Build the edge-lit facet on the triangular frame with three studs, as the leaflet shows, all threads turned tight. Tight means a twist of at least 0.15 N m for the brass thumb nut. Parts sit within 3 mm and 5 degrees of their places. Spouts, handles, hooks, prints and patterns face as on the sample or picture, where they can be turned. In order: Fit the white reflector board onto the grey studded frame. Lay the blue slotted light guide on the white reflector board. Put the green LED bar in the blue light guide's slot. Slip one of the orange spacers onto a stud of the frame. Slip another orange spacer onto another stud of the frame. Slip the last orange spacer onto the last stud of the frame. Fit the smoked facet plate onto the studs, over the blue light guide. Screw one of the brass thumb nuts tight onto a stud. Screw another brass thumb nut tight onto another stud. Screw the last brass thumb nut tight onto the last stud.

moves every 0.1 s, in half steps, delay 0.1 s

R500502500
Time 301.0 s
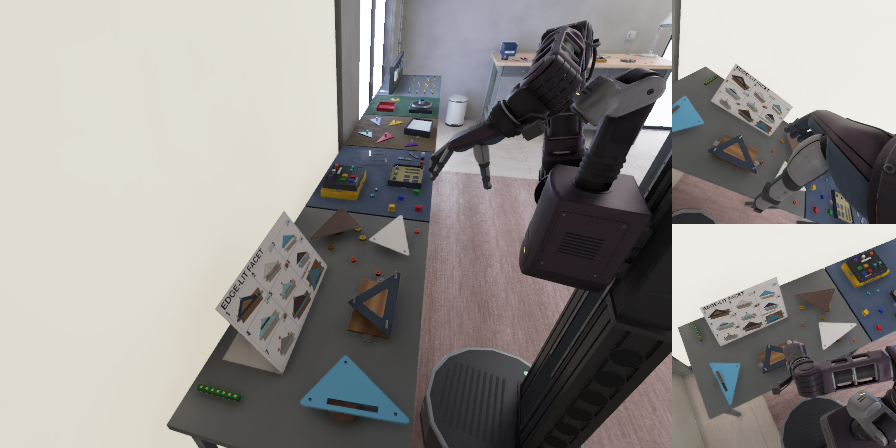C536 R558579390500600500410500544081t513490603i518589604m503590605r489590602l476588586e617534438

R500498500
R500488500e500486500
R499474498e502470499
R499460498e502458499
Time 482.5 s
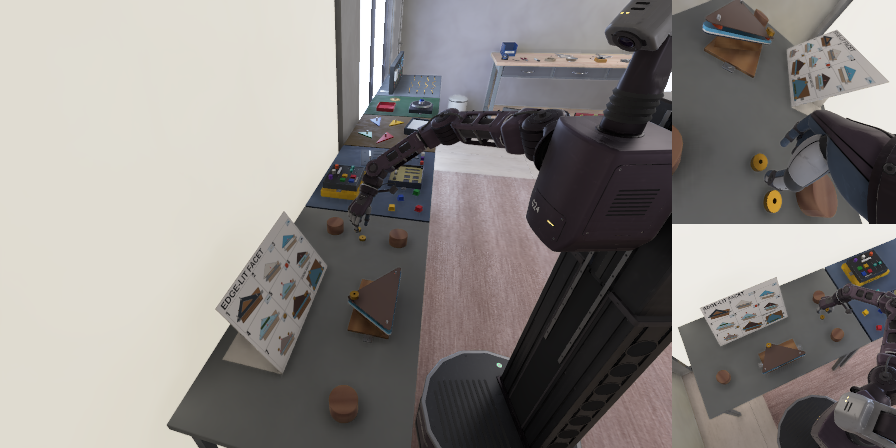C536 R520676485500600500434500424023t513514604i513564605m506536562r492534556l482533550e586594497

hold
R502510496
R503522495
R503534495
R503540495
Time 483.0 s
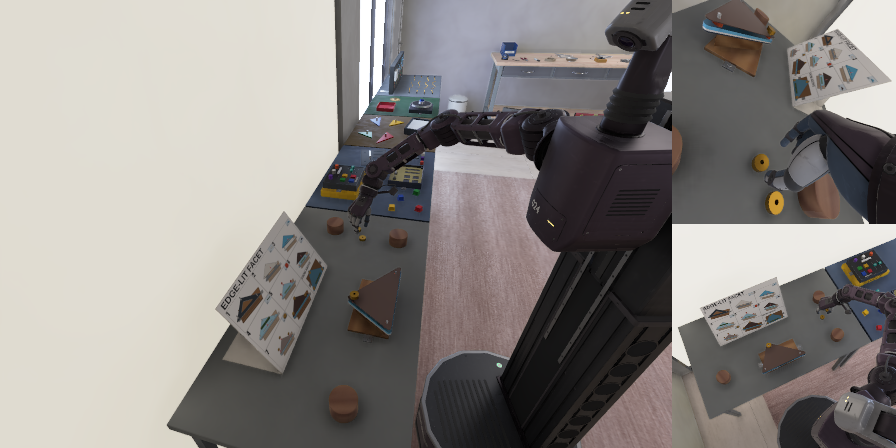C536 R520678485500600500434500425023t513514604i513564605m506536562r492534556l482533550e585595496

R503538495
R503530497
R503524497e502520493
R502518499e503518495
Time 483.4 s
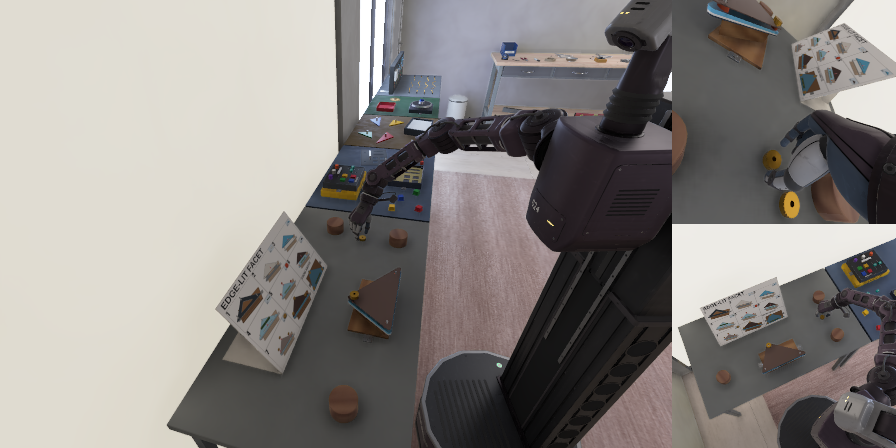C536 R520685484500600500435500424023t513514604i513564605m506536562r492534556l482533550e584600494

R502512499e503510497
hold
hold
hold
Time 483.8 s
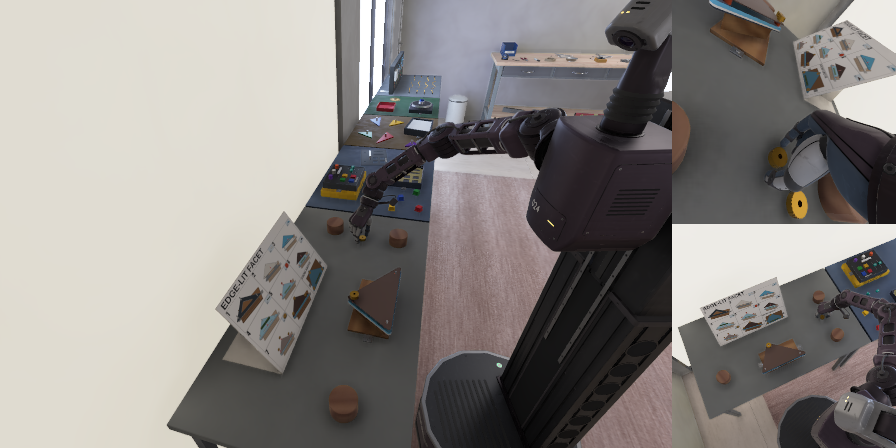C536 R520687484500600500435500424023t513514604i513564605m506536562r492534556l482533550e584603493

hold
Rt500505500i500495500
hold
Rt500505500i500495500
Rt500504500i500495500
Rt500504500i500495500
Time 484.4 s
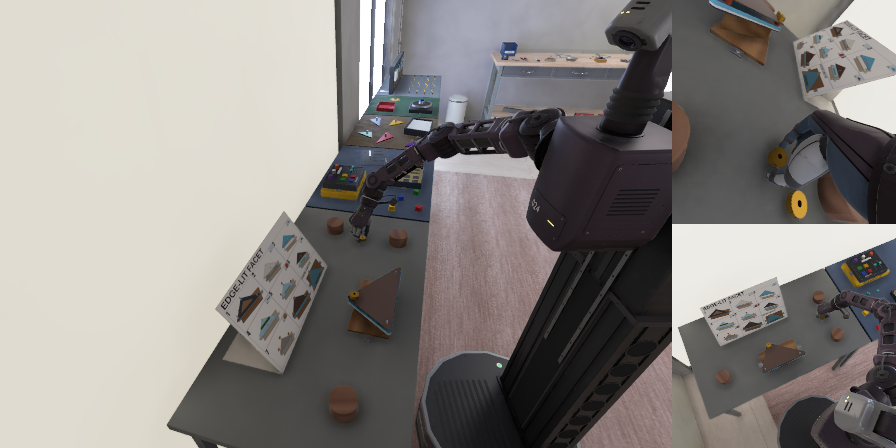C536 R520687484500600500435500424016t513519605i513559606m506536562r492534556l482533550e584603493

Rt500504500i500494500
Rt500505500i500494500
Rt500501500i500498500
Rt501506498i501494498m500500499r500500499
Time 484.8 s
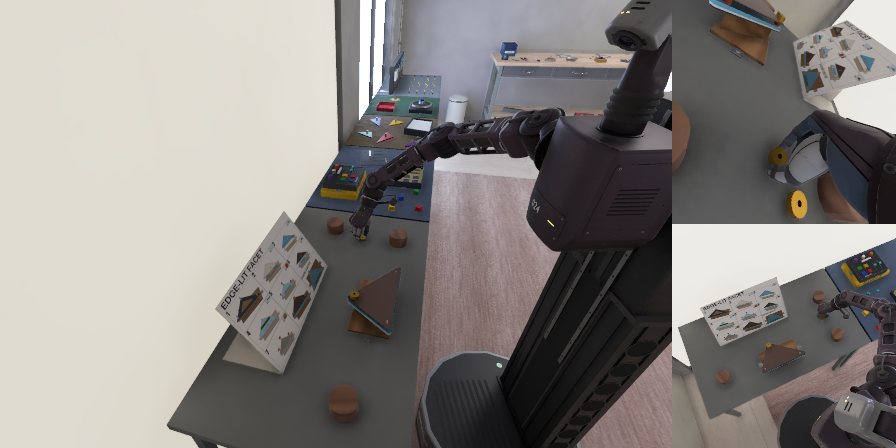C536 R520687484500600500434500424011t513522605i513554606m506536562r492534556l482533550e584603493

Rt501512497i502488496m500500497r500500497l500500498
Rt501516495i502485494
Ri502486495m500500497
R499492498t501516495i502485495m500500497r500500498l501500498
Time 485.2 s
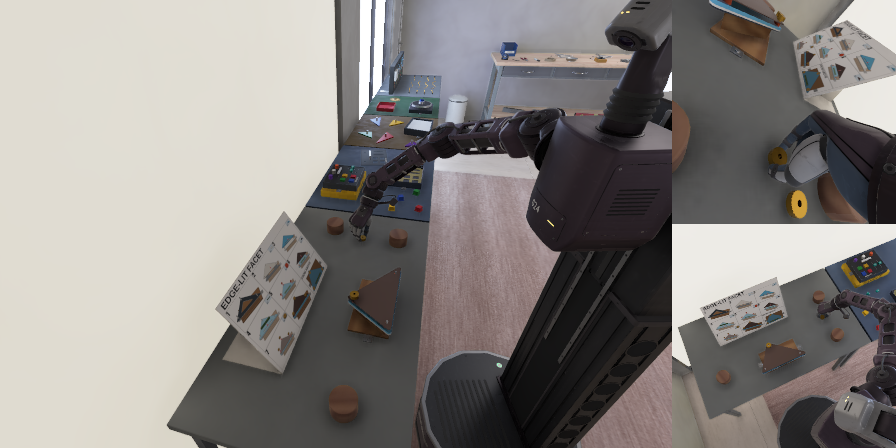C536 R520687484500600500435500424009t512523604i513553605m506536560r492534553l482533548e584603493

R499478498r500500498
R502456499m500500497r500500498l501501498
R502432499
R502416499t502515496m500500497r500500498l500500498
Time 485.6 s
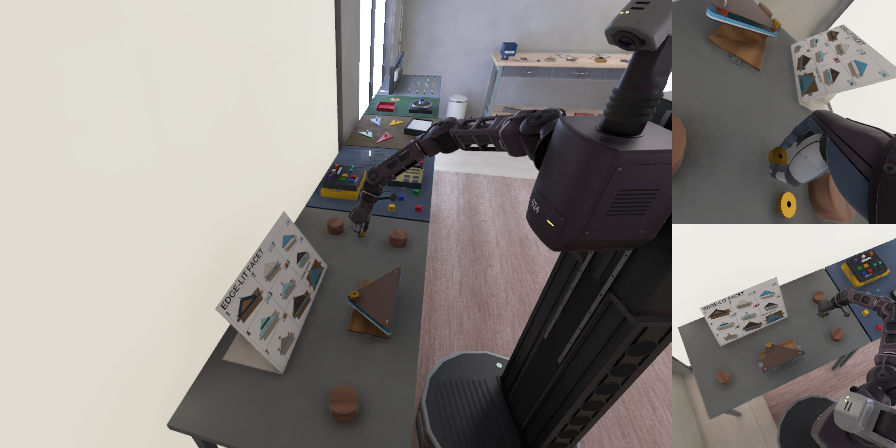C536 R520681484500600500434500424009t512524604i513553605m506536556r492534551l483534546e585600495

R502410499
R505412490500494500500
R509416476500486500500m500501499r500501498l500501499
R514438456500474500500
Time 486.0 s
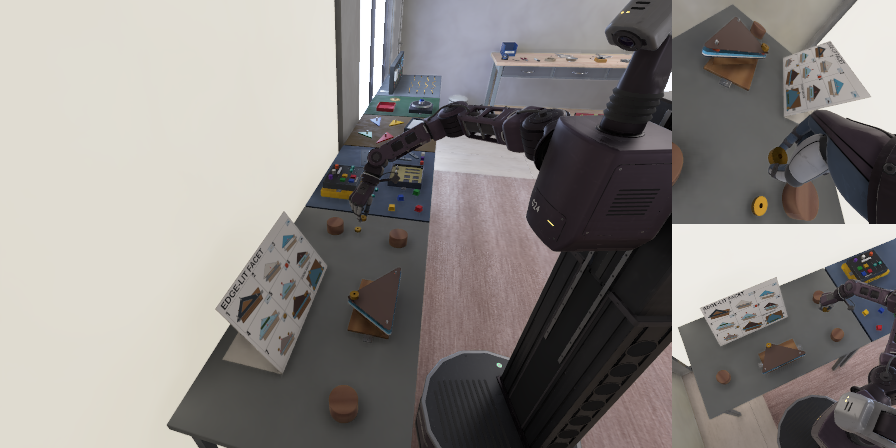C536 R521663483500600501436500423009t512523604i513553605m506536554r492534550l482533544e591590500

R521468433499460498500e496484501
R525492419499450498500e482494495
R528502414500448500500m500501499r499501499l500501499e478500493
R528502414500448500500
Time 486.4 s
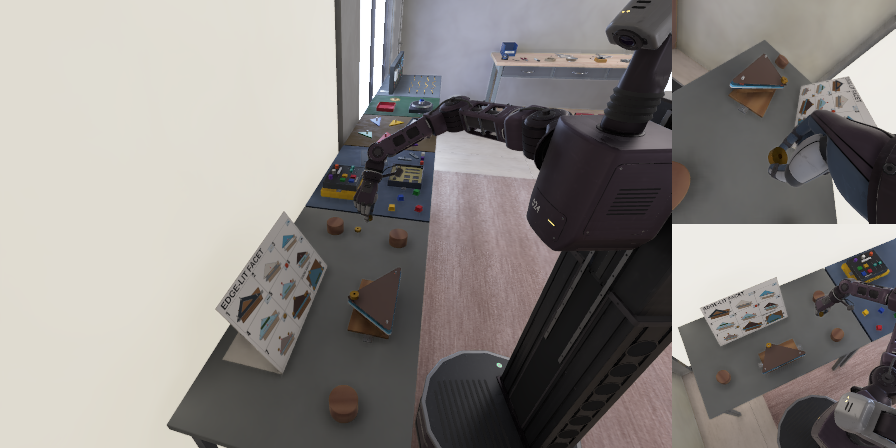C536 R525657470500600500461500408009t512523604i513553605m506537553r492535548l482534544e591586501

R528500414500448500500
R528500414500446500500
R528502414500448500500
R530502416499448498500
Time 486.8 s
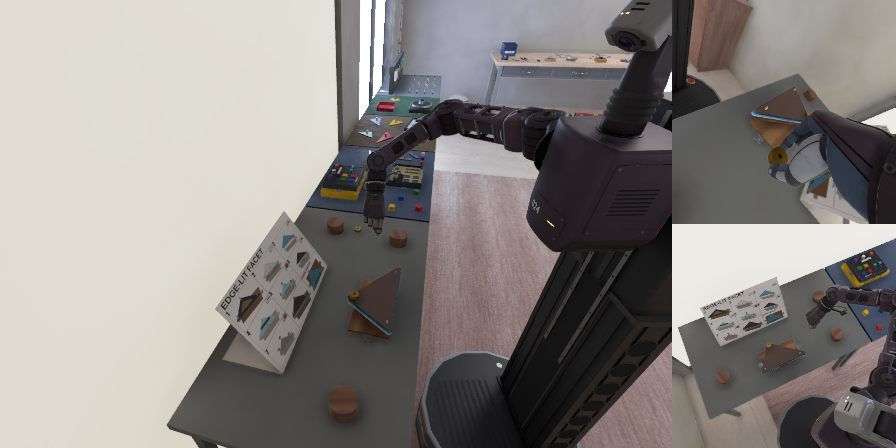C536 R531657453499600501497501400010t512523604i513553605m506538553r491535547l482535543e586587498

R530502416499448498500e452506473
R528500414500448500500e450502470
R527500415500448500500
R526508424500452500500
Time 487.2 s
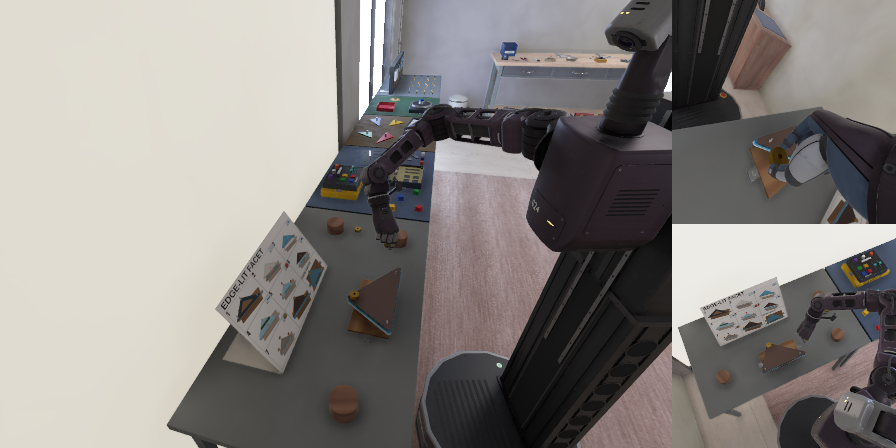C536 R536657436499600500533501406010t512523604i513553605m506538553r491535547l482535543e577589493

R524522436500462500500
R516530457500474500500
R507530478
R503524492500496500500
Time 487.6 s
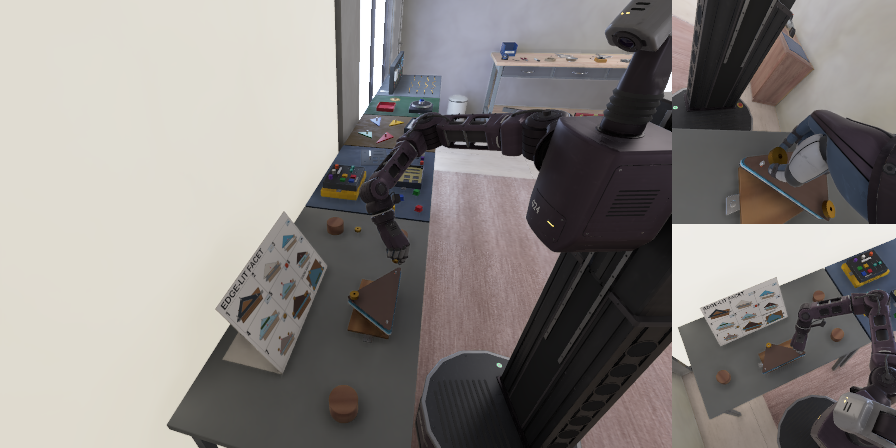C536 R540661425499600500555500417010t512523604i513553605m506538553r491535547l482535543e568593486

hold
R502504499
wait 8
R502502499
R502506499
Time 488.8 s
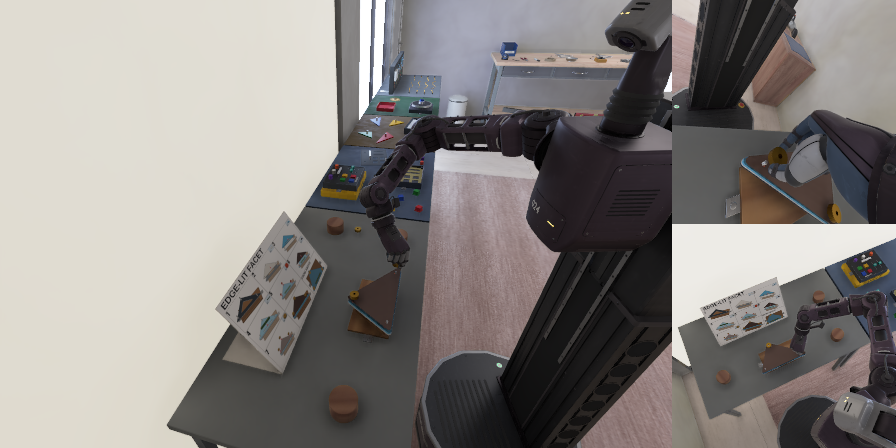C536 R540663424500600500556500417010t512523604i513553605m506538553r491535547l482535543e567594485

R500508497
R500510497
R502512496
R503514497
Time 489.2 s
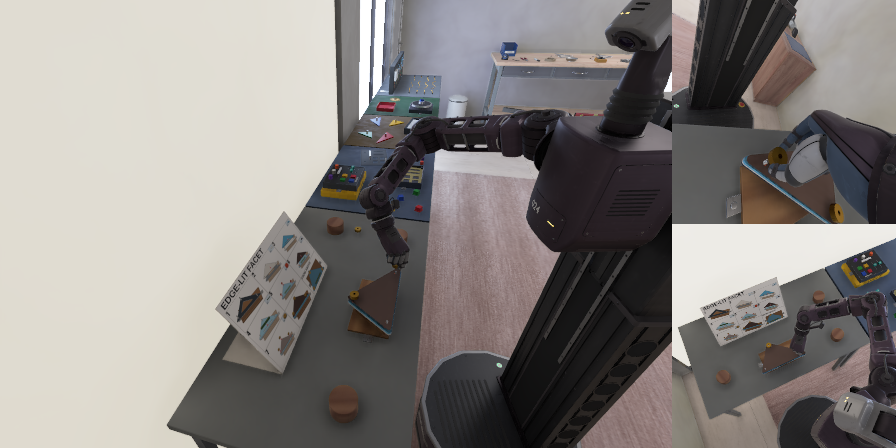C536 R540665424499600500556500417010t512523604i513553605m506538553r491535547l482535543e567595484

R503514497
R502512499
R500512497
R500512497
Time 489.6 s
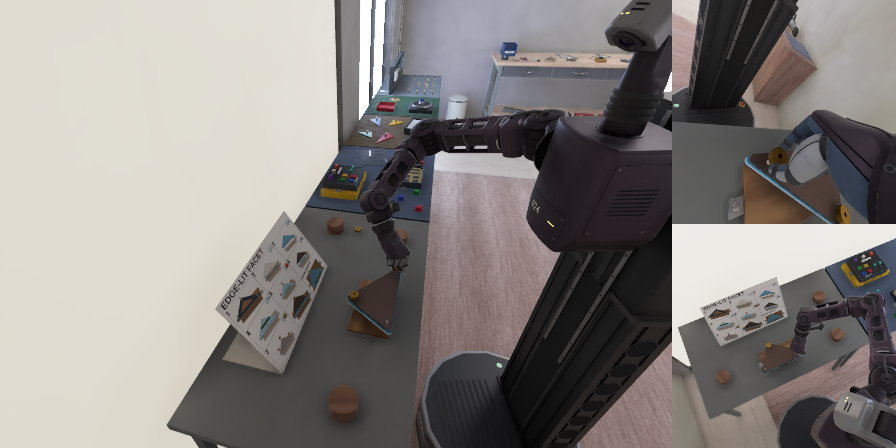C536 R540667424500600500556500417010t512523604i513553605m506538553r491535547l482535543e567597484

R502512499
R502512499
R502512499
R502510499
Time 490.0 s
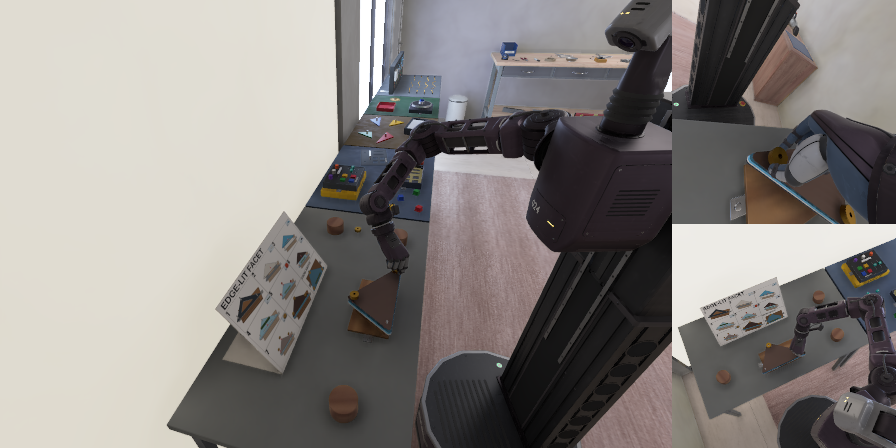C536 R540669424500600500556500417010t512523604i513553605m506538553r491535547l482535543e567598483

R502508499
R502500499
hold
hold
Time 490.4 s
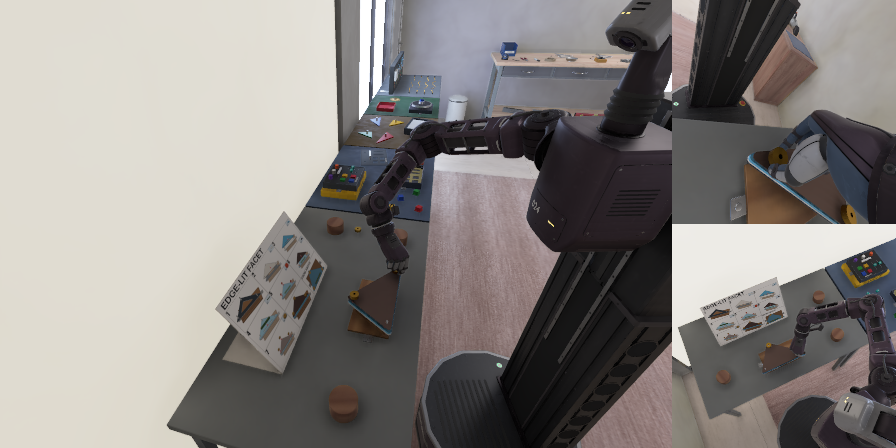C536 R540669424499600500556500417010t512523604i513553605m506538553r491535547l482535543e567598483

Rt503516495r500501499
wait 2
Rt501509498i501492498
R502500496t500501500i500499500
Rt500498500i500502500
R505500496500502500500t500496500i500504500
R519500494t500493500i500509500m500500502r500500501l500500501
R532500491t501493500m500499505r500497503l500499503
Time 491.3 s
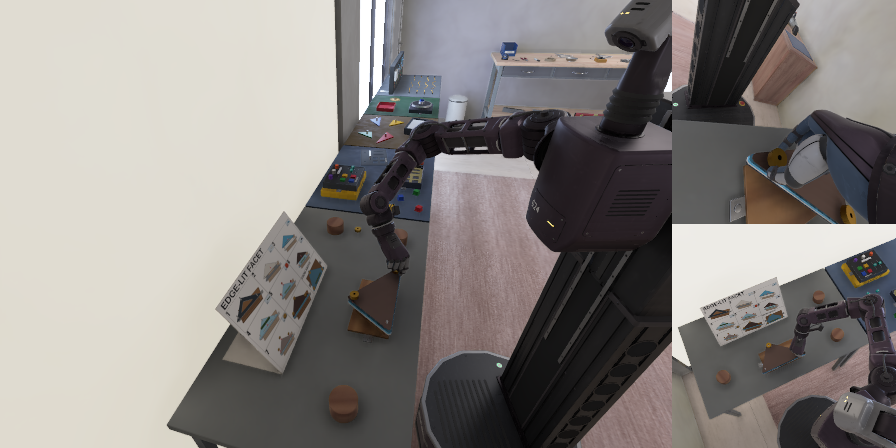C536 R541669424500600500555500417016t512519605i513556605m506538553r491536547l482535543e567598483

R535500480m500498506r500499504l501497504
R528502468t502499499m499499506r500499503l500499503
R511502461t500502499m499500505r500500505
R494502463t498506499l500500501
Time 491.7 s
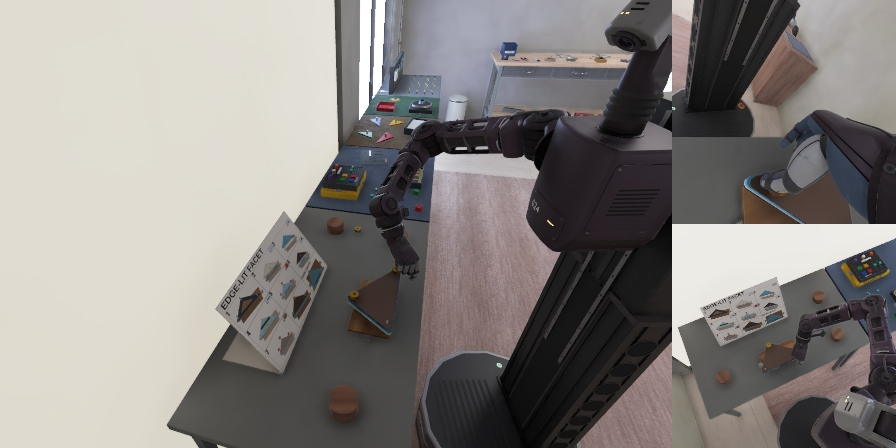C536 R547669420500600500555500416029t516508605i513563606m505536560r491534551l482534546e569598484

R478500474t494508500r500500504l500500502
R465500488t492508500m500500501
R461502507500498500500t490503500r500500501
R469506525t488496500l501500501
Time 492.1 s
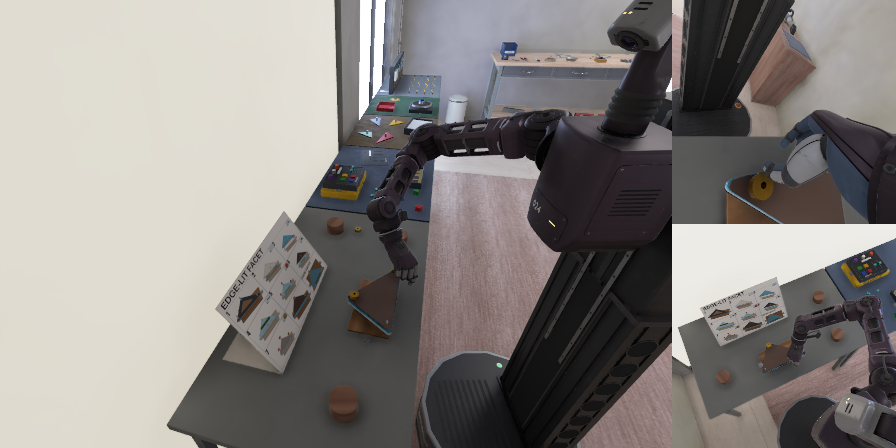C536 R544669416500600500555500416014t518523603i513563606m505537562r492534555l481534548e566599481

R485506534t490491501
R505504536t494487502
R521504524t499488502e517486522
R532502506t504492501l500499501
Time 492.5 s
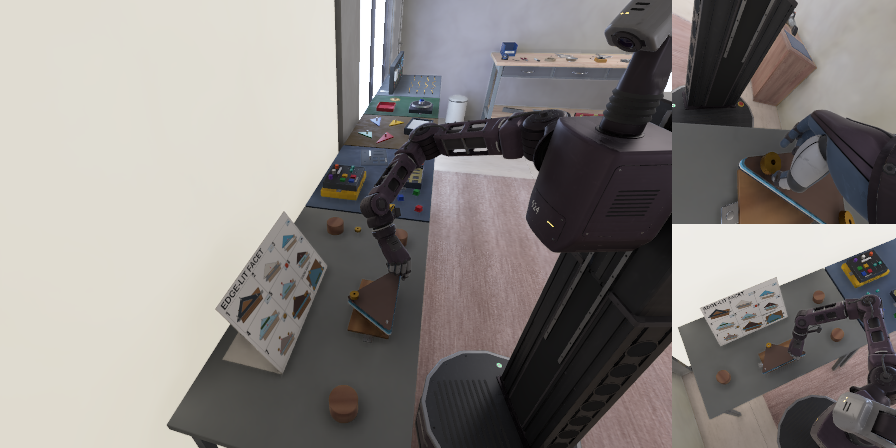C536 R541669422500600500555500417022t504516604i513563606m505537562r492534555l482534549e567599482

R531500486t505497501
R526500472t507501501
R511502464t507507501
R497502463t504513500
